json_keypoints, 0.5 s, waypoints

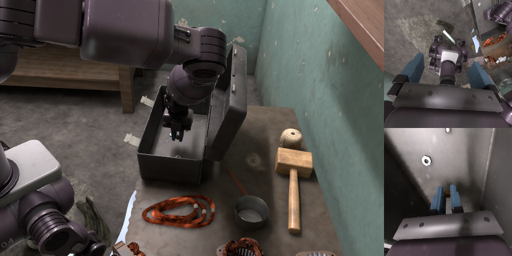R 610 -196 59, 1 1 -100, 61 -79 0, 14. L 488 80 581, 0 0 -100, 0 -100 0, 94. Camera -26 -896 857, 55 55 -63, 73 -69 4
{"right": {"points": [609.6, -196.2, 179.4, 600.1, -182.2, 59.4, 620.9, -208.8, 59.4]}, "left": {"points": [487.4, 79.5, 700.9, 487.5, 22.5, 580.8, 487.5, 136.5, 580.9]}}

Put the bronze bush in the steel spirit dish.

{"right": {"points": [601.9, -203.0, 298.9, 596.8, -194.2, 178.9, 608.7, -210.3, 178.9]}, "left": {"points": [487.6, 79.5, 700.2, 487.6, 22.5, 580.2, 487.5, 136.5, 580.2]}}
